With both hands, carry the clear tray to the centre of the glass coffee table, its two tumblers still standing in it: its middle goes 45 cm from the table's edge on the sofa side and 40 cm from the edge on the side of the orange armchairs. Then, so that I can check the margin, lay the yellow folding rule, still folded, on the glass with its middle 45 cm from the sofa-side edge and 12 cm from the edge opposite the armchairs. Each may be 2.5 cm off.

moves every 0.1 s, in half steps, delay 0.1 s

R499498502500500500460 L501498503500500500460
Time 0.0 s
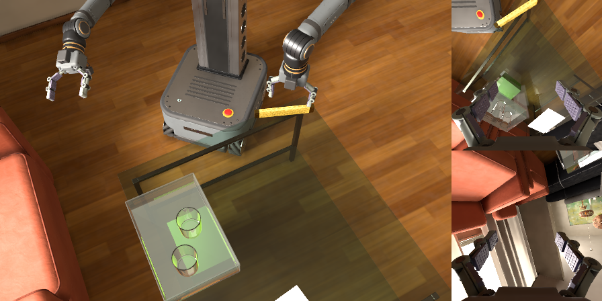C558 R373755452493529405595473485106e401740584 L542764454500600500594500467106e590687516

R500496500501500498460 L503496495497502501460
R501494498503502495460 L507494481494504499460
R503490495505502487500 L515488458488508498500
R507486490508504480460 L523486438481510497460
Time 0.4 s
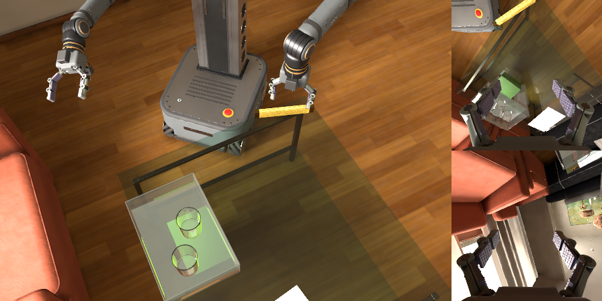C558 R373755452493530405595472485095e401740584 L542764452500600498594500465092e590687516

R509480487513506471467 L533480414475514496471
R512476481517508464500 L541474395470518493500
R514472478518508457500 L548470381466522492500
R515470476519508454500 L553466376463524488500
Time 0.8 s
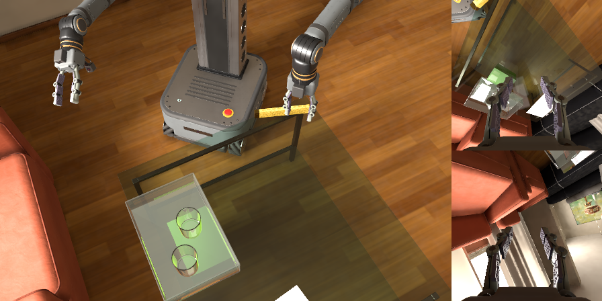C558 R375752449496538408588458479056e401740580 L548761437501599485590492458056e588692516

R516466474521510450500 L558464375465526484500
R516462472523510447500 L560462376465528480500
R520460470526510441500 L559464377468530475500
R522458466527512435500 L554466377473534470500
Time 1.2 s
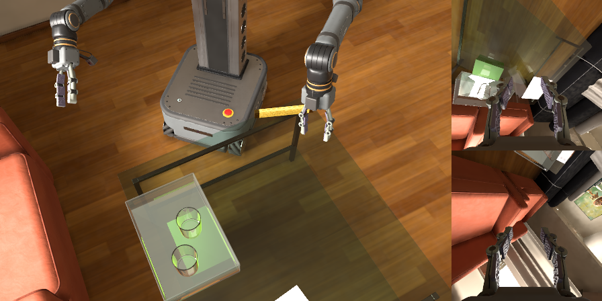C558 R378746444504549413571438468056e399740570 L558756416505594466582477448056e583701513

R523454465529512431500 L545468382477536466500
R524454463529514430500 L531470388483538464500
R524452463531512431500 L514474395488540462500
R525452465529512430500 L497476402493544461500
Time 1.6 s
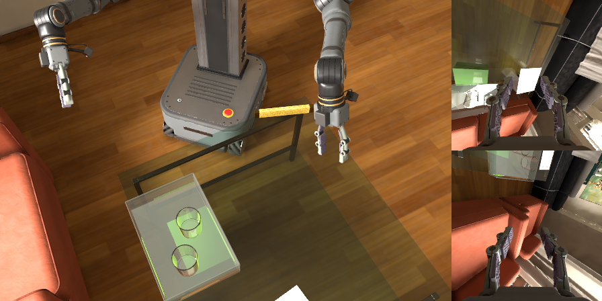C558 R382739438518558421540422452056e396736557 L565751396513588454564457436056e571710504

R525450465529512430500 L475476408497548458500
R523450465529514430500 L455472414502550456500
R523448465529514430500 L432466418506554454500
R523450465529514430500 L415458420510558454500
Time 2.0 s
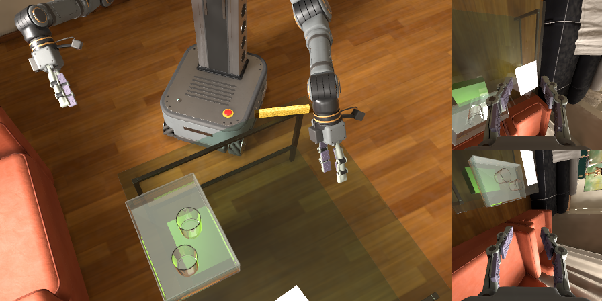C558 R386732431537560429504423436056e392729544 L561748381519584449533446423056e556713492

R522452466528512433500 L401450426512562455500
R522454466529512436500 L393440433512562455500
R520454470526510441500 L388434442512562455500
R519458472524510445500 L386428450510560454500
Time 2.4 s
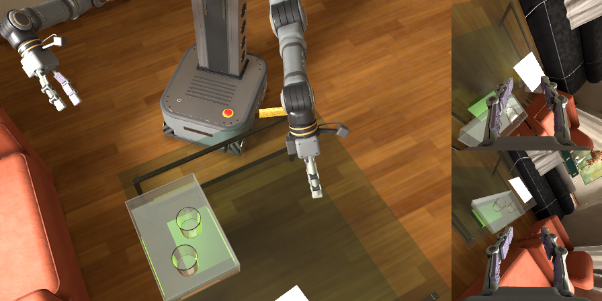C558 R390724425554554436472439426056e390721534 L546740368523582448491449415056e538708480

R518460473520510447500 L387422457509558455500
R517462475519510449500 L388416465509556455500
R516464477520510452500 L391412471509556455500
R515466476519510454500 L393410476509554455500
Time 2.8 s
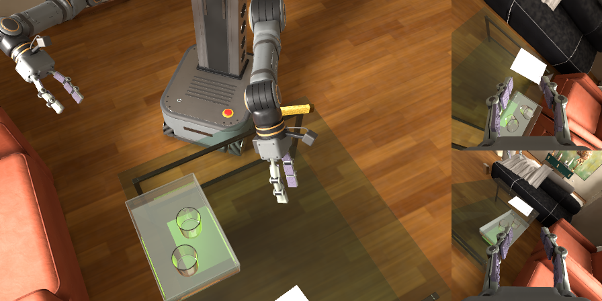C558 R393718420566543438452461421056e389714528 L527728361526579445451462421056e523698473

R514466478518510456500 L396406483507552456500
R514468478518508457500 L398404488507550456500
R514470482516508461500 L407406493506546458500
R513472484515506467500 L418414498504540462500
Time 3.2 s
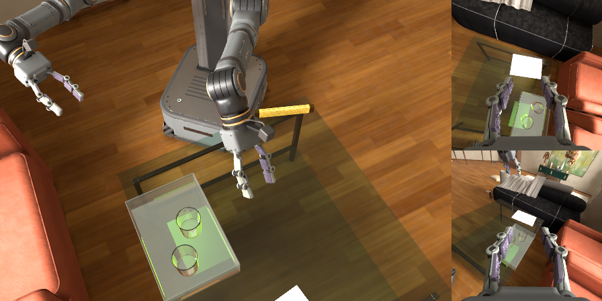C558 R395713416573532439441484421056e388710524 L510713357529575441423482439056e511687470

R511478488511506474500 L435430500503532468500
R507482490507504481500 L451446504503524477500
R505490496505504487500 L470464505501516485500
L486480506
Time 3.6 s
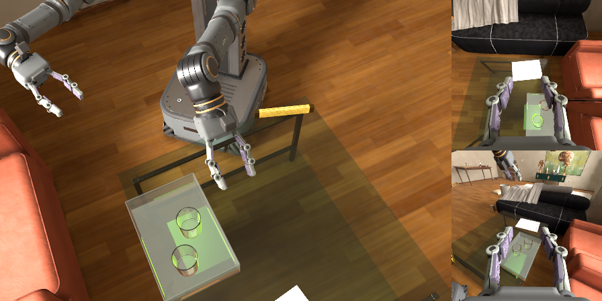C558 R397710413575525439437499422056e389706521 L498701356531571437411499455056e502677470

hold
hold
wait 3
R502496505
R502494505
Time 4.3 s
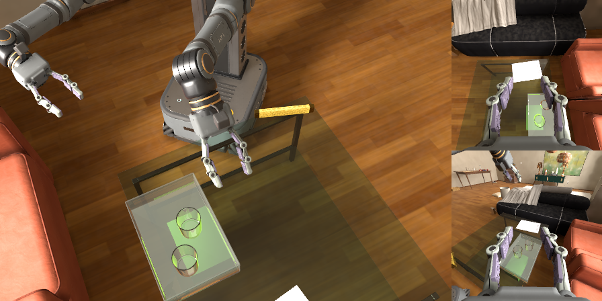C558 R397709413575524438436500423056e389707522 L497701356531571436410500457056e502677470

hold
R502496505
hold
hold
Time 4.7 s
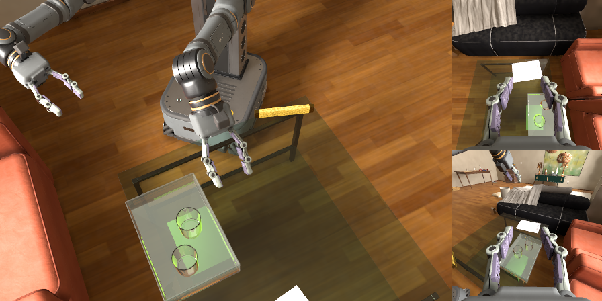C558 R397709413575524438436500423056e389707522 L497701356531571436410500456056e502677470

hold
R501500503 L502498505
R501504503 L502504505
R501510503e500504496 L502510505e500504500
R501518503e500516496 L502520505e500514500
R501528503e500526496 L502528505e498524499
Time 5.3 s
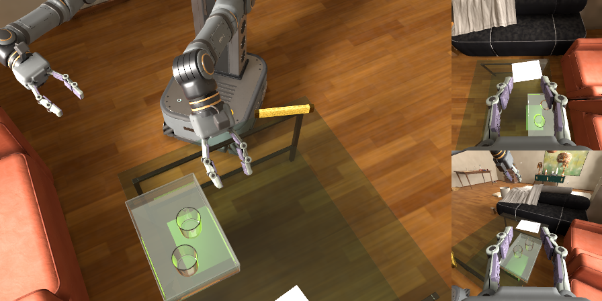C558 R397710413575524438436500423056e389708522 L497701356531571436410500456056e502677470

R501536503e500534496 L502536505e498530499
R501544503e500538496 L502544505e500538500
R503552504e500542496 L502552505e500544500
R501556503e500544496 L502556505e500548500
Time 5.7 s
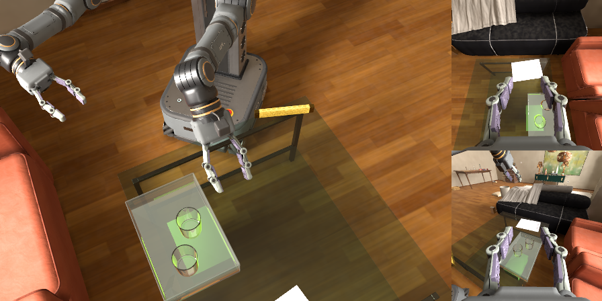C558 R397717413575524438436500423056e389716522 L497709356531571436410500456056e502686470

R501554503e500546496 L502554505e500548500
R501552503e500546496 L502552505e500548500
R501548503e500546496 L502550505e500544500
R501548503e500546496 L502548505e498544499
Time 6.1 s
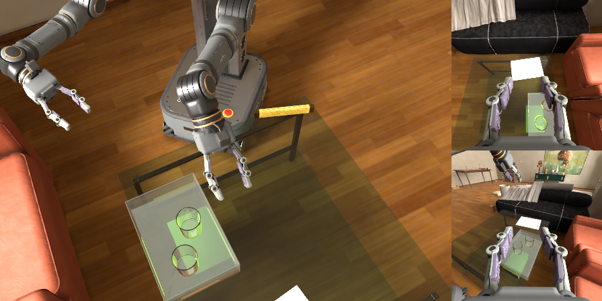C558 R397725413575524438437500423056e389722522 L497717356531571436410500456056e502693470

R501552503e500548496 L502552505e498546499
R501554503e500548496 L502552505e498548499
R501552503e500548496 L502552505e498546499
R503550504e500548496 L502550505e498546499
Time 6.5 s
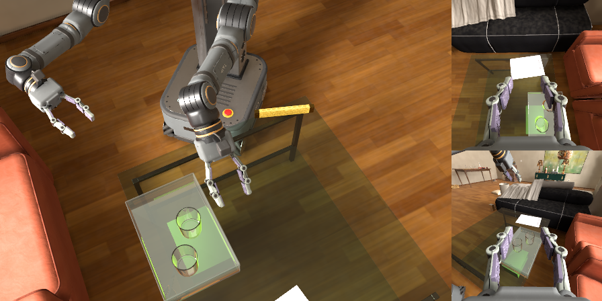C558 R397734413575524438436500423056e389731522 L497726356531571436410500456056e502701470

R503548504e500546496 L502548505e498544499
R503548504e500544496 L502548505e498544499
R501548503e500542496 L502548505e500542500
R501544503e500542496 L502546505e498540499
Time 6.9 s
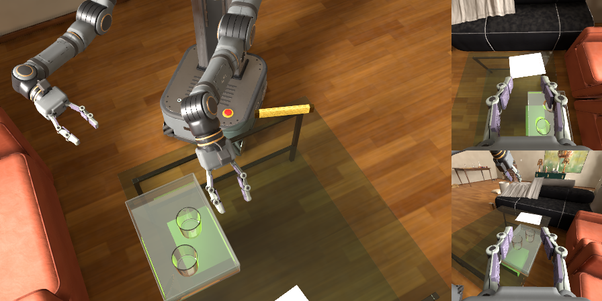C558 R397744413575524438437500423056e389742522 L497736356531571436410500456056e502712470

R501544503e500542496 L502544505e498540499
R501542503e498542495 L502542505e498540499
R501544503e498544495 L502544505e498542499
R501550503e500546496 L500550504e498546499
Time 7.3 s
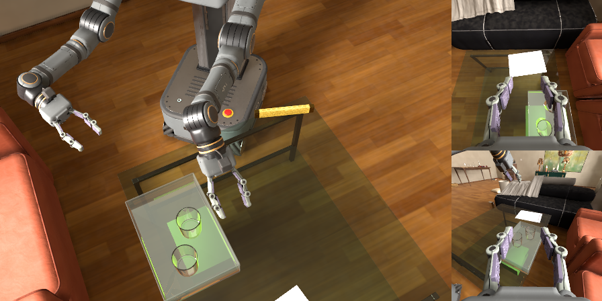C558 R397751413575524438436500423056e389747522 L497743356531571436410500456056e502718470

R501552503e500548496 L500552504e498546499
R501552503e500548496 L500552504e498546499
R501550503e500548496 L502550505e500546500
R501550503e500546496 L502548505e500546500
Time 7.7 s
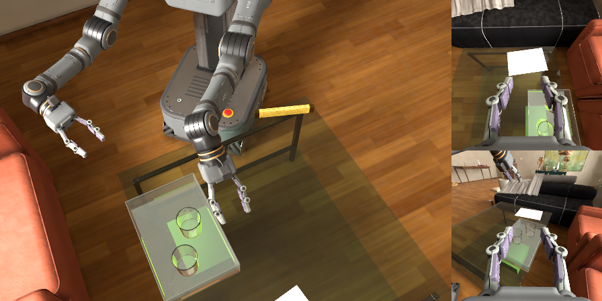C558 R397761413575524438437500423056e389758522 L497752356531571436410500456056e502729470

R501546503e500544496 L502546505e500544500
R501546503e500544496 L502546505e500542500
R501546503e500544496 L502546505e500542500
R501546503e500544496 L502548505e500542500
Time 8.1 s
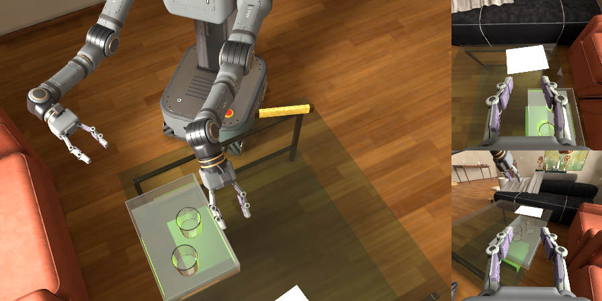C558 R397768413575524438436500423056e389764522 L497759356531571436410500456056e502735470

R501548503e500544496 L500548504e500542500
R501546503e500544496 L500548504e500542500
R501546503e500544496 L500546504e500542500
R501544503e500544496 L503544504e500542500
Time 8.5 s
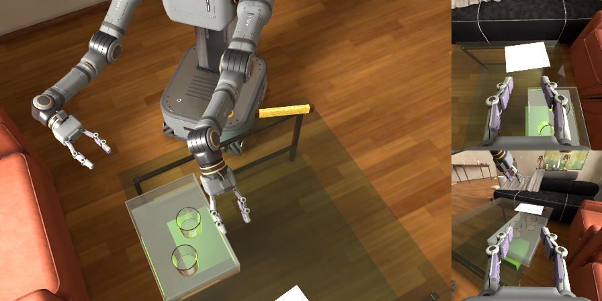C558 R397776413575524438436500423056e389772522 L497768356531571436410500456056e502743470

R501544503e500544496 L503544504e500542500
R501546503e500544496 L503546504e500542500
R499546502e500544496 L500544504e498542499
R499548502e500546496 L500548504e498544499
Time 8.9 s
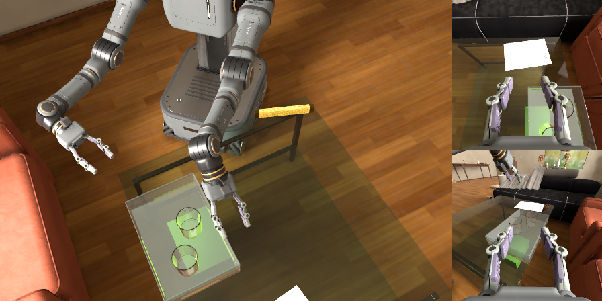C558 R397784413575524438437500423056e389780522 L497776356531571436410500456056e502751470

R499548502e500548496 L500548504e498546499
R501552503e499550497 L502552505e500548500
R501550503e499548497 L503550504e500548500
R501548503e499548497 L503548504e500546500
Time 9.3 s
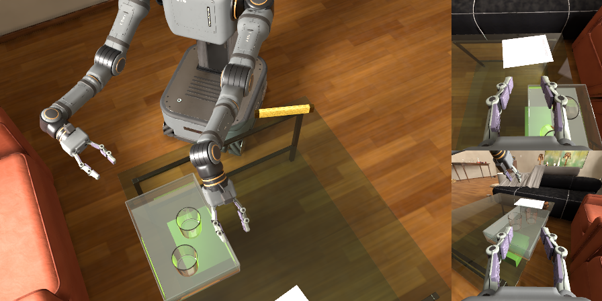C558 R397792413575524438436500423056e389789522 L497784356531571436410500456056e502759470

R501548503e500548496 L501548503e500546500
R501548503e500548496 L500548504e500546500
R501548503e500546496 L500546504e500546500
R501542503e500544496 L500542504e498542499
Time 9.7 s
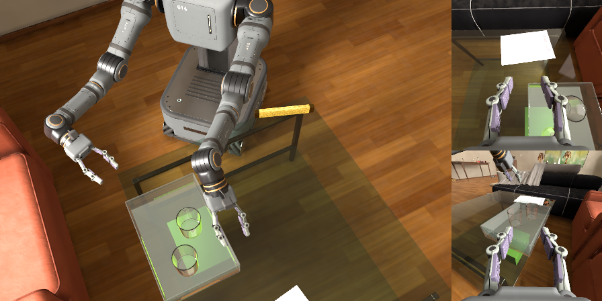C558 R397801414575524438437500423056e389798522 L497793356531571436410500456056e502768470

R501534503e500542496 L503534504e499536497
R501526503e500534496 L503526504e499526497
R502516501e500522496 L503516504e500516500
L500510504
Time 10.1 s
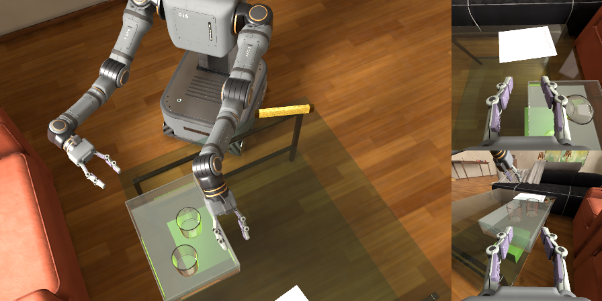C558 R397808414575524438436500423056e389806522 L497800356531570436410500456056e502776470

L500504504
R501500503
hold
hold
R499502502 L501502503
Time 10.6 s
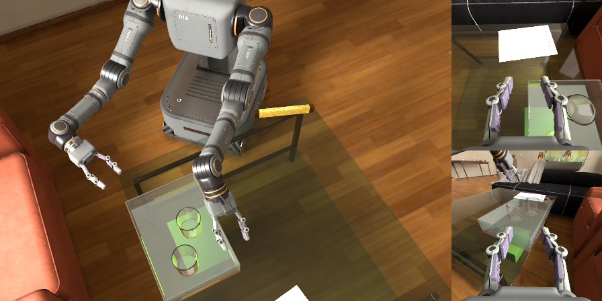C558 R397809414575524438436500423056e389807522 L497800356531571436410500456056e502776470

R499516502e500512496 L501514503e500512500
R499534502e500530496 L503532504e500530500
R502552501e499546497 L503552504e500548500
R502558501e501550498 L501560503e500554500
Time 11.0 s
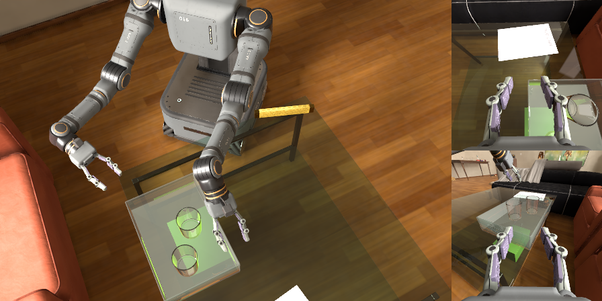C558 R397812414575524438436500423056e389809522 L497804356531571436410500456056e502778470

R502556501e501550498 L500556504e500554500
R501546503e499548497 L500544504e500546500
Re499536497 L500526504e498530499
R501510503
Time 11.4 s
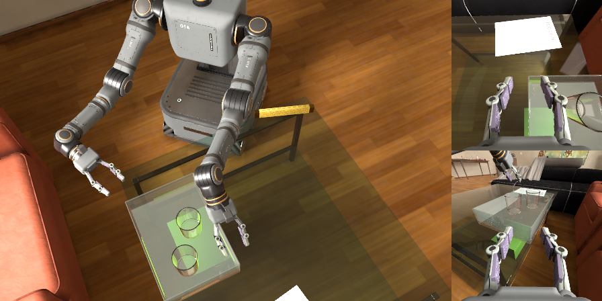C558 R397822414575524438436500423056e389819522 L497814356531571436410500456056e502789470

hold
hold
hold
R507510495 L502514501498500499500
R514522485500500500496 L502530496495500497486
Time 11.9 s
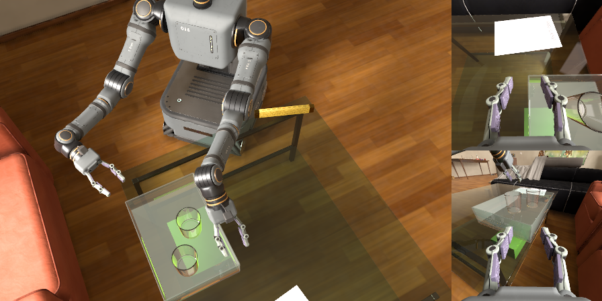C558 R397822414575524438436500423056e389820522 L497814357531570436410500456056e502790470

R527538474501502503500 L503554490489502495500
R534548464501504503492 L502570488486502493476
R539550464 L502574492
R537546467 L500568496493500496481
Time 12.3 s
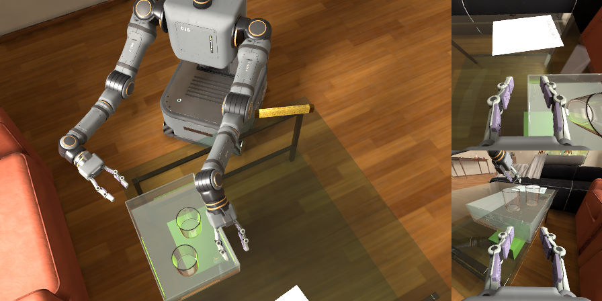C558 R400828410574524438436500423048e391819519 L498821355532567433410500457049e502795471

R531536475 L500554500
R523524482 L501540503
R514514491 L501524503
hold
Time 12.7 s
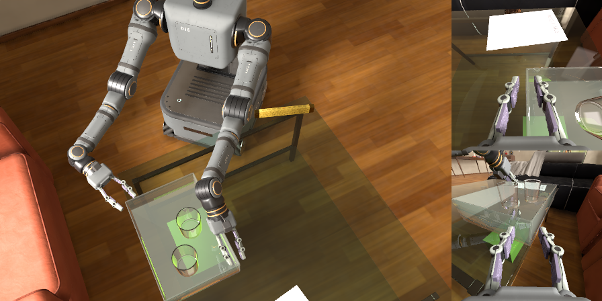C558 R406835405574525437435500424048e394815516 L497831354533564431410500457030e502799471

hold
R501498503 L503498504500500500470
hold
hold
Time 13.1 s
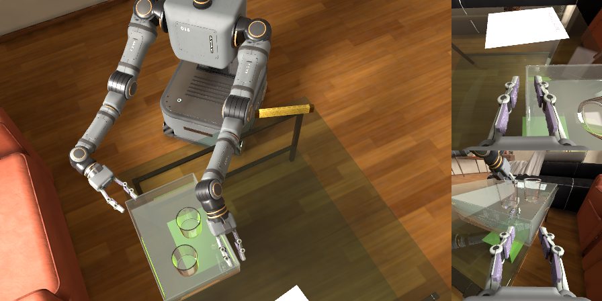C558 R406836404574525437435500424048e394814515 L497833354533564431410500457030e502799471

L500496504
L500496504
hold
hold
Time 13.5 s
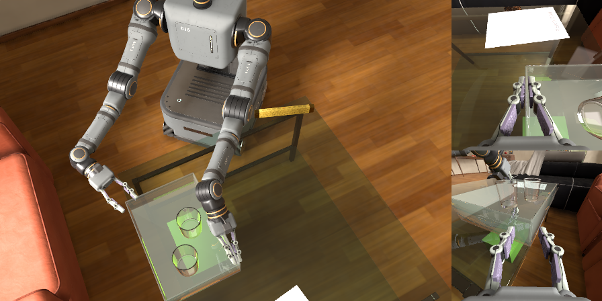C558 R406836404574525437435500424048e394814515 L498833354533564431410500457005e502799471

R501496503500500500466
hold
hold
hold
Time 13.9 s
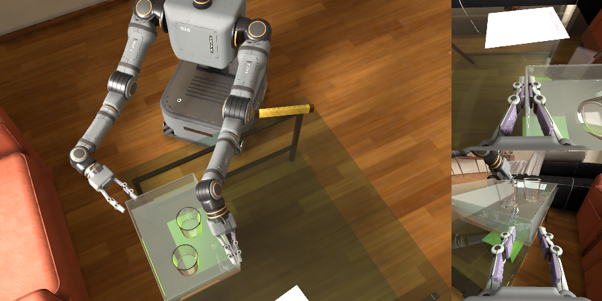C558 R406836404574525437435500424040e394814515 L498833354533564431410500457004e502799471

hold
hold
R506498501
R513498497
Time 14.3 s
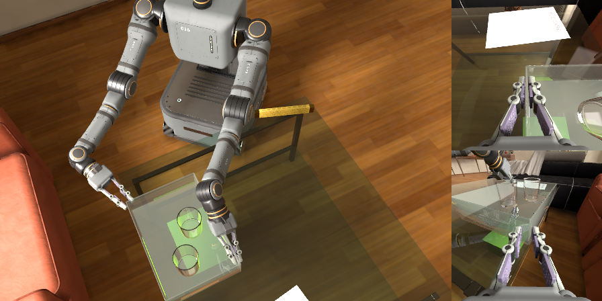C558 R406836404574525437435500424019e394814515 L498833354533564431410500457004e502799471

R516498495
R519494494500500500493 L495492504
R519490494500500500504 L494488503
R518482496 L491480504
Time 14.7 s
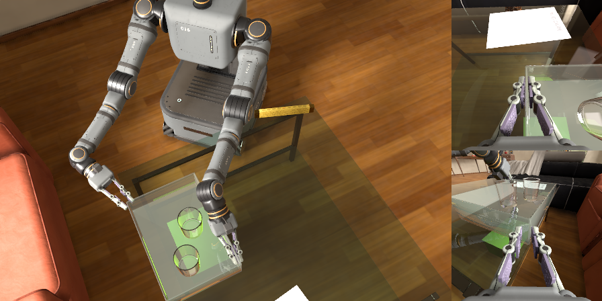C558 R406836404574525437435500424018e394814515 L499833354534564431410501456004e502799471

R518472496 L490470506
R517460498 L487458507
R514454498 L487450507
R514458498 L486454506
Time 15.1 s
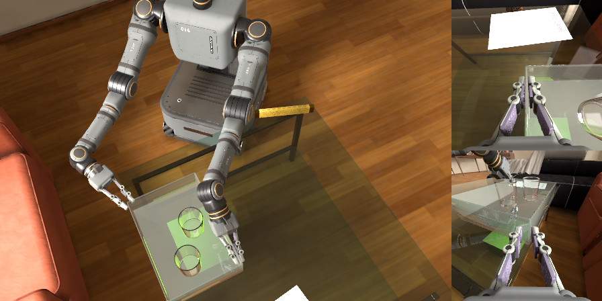C558 R407834403574526438435501424018e395814515 L500832354534565432410501456004e502798471

R514466498 L486462506
hold
hold
hold
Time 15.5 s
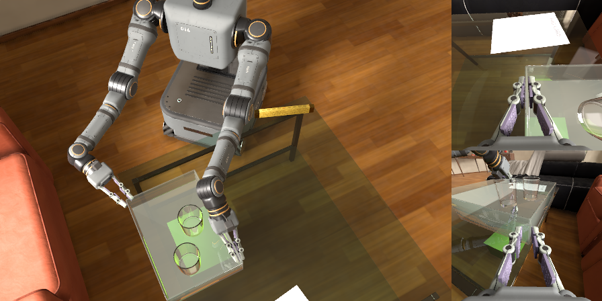C558 R407830403574526438435501424018e395815515 L500827354534565432410501456004e502797471

hold
R521486498496498498500 L494484508
R530484498 L505482512
R545480496496496498500 L521480515499500502500
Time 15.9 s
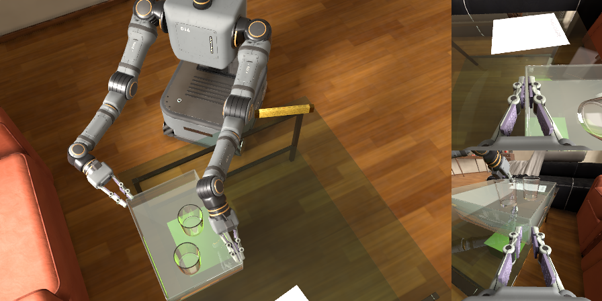C558 R407829403574526438435501424018e395815515 L500827354535565432410501456004e503797471

R559480494496496498500 L538478517497498501500
R577478495496494498500 L557476520497496501500
R590476495496492498500 L573474524497496501500
R604474495496490498500 L587474527496494503500
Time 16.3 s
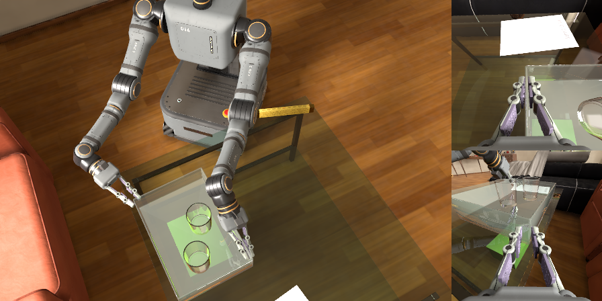C558 R415828403575526439437501422018e398816515 L509826355536565433411502454004e506803471

R612474492496490498500 L599474531496492503500
R618476493496490498500 L604474533497492501500
R621478493496490498500 L607474533497490501500
R620480494497488496500 L605476532497492501500
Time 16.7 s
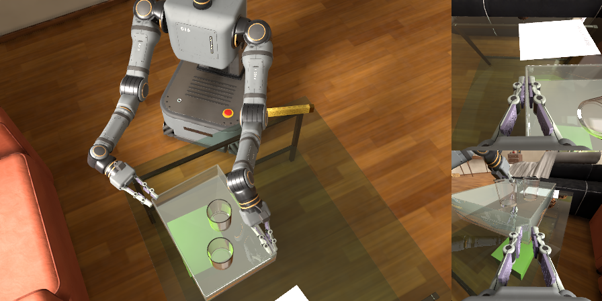C558 R431826402578526443441500419018e405817513 L527824359539565435414501449004e516811473

R620482494497488496500 L603478531497492501500
R615484494499490497500 L599480531497492501500
R611484494498490499500 L593482530496492500500
R603484497498490499500 L585482528496492500500
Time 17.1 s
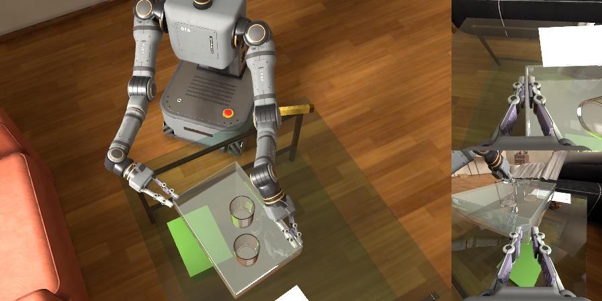C558 R448825401581526448446501416018e413815511 L546823364543565437417502445004e528815474

R596486498496492498500 L575484525497494501500
R587486498497492496500 L565484522497494501500
R577488499 L554486521
R566486498496494498500 L544486518496496503500
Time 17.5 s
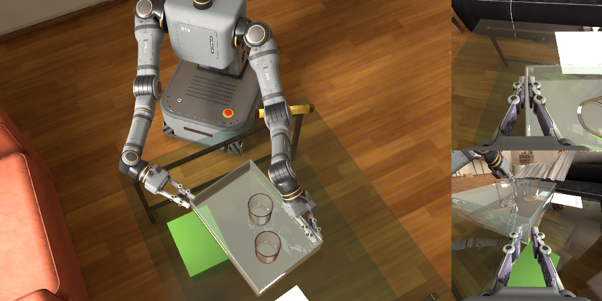C558 R462825399584526452450501413018e420810508 L562822367546565440420502441004e540816477

R558488501 L535484516
R551486502498496499500 L525486513497498501500
R544488502 L516486513
L506486510497500501500
